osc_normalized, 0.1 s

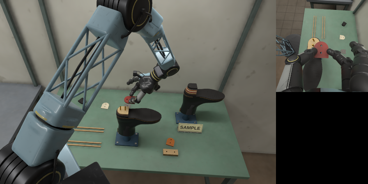R 364 -532 352, 37 47 -80, 79 -62 0, 29, tips 0 -27 176, 30 95 176, 0 26 178, -30 95 176. Base. Camera -291 -71 1151, 58 -44 -69, -58 -82 4

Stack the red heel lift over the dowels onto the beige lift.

[-0.012, 0.075, -0.007, 0.001, 0.000, 0.007, 0.81, 0.000, 0.000, 0.000, 0.000, 0.000, 0.000, 0.000, 0.000, 0.000, 0.000, 0.000, 0.000, 0.000, 0.000, 0.000]
